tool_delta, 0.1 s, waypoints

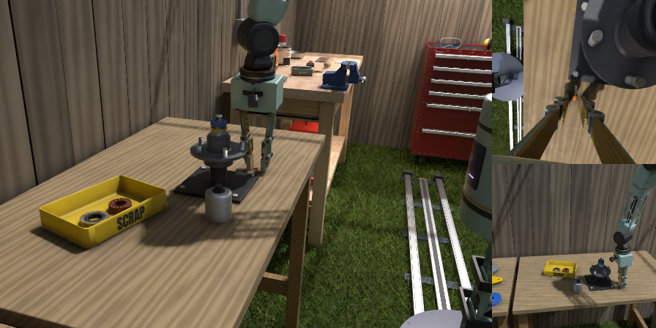R 43 433 1147, 4 99 12, -95 0 30, 28. Base. Camera 460, 1 36 93, 100 -3 0

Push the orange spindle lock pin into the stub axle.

R500500500500500500472 B500499500
